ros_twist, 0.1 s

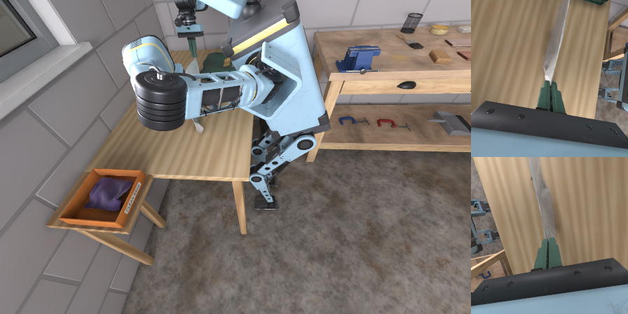R 402 -140 1074, 0 25 -97, 100 1 0, 1. L 402 129 1058, 0 -47 -88, -100 0 0, 2. Base. Camera 49 820 1481, 14 -62 -77, -99 -12 -8

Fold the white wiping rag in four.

right_twist: {linear: {x: 0.124, y: 0.000, z: -0.072}, angular: {x: 0.00, y: 0.00, z: 0.00}}
right_gripper: {position: 0.000}
left_twist: {linear: {x: 0.130, y: 0.003, z: -0.066}, angular: {x: 0.00, y: 0.00, z: 0.00}}
left_gripper: {position: 0.000}
cmd_vel: {linear: {x: 0.000, y: 0.000}, angular: {z: 0.00}}
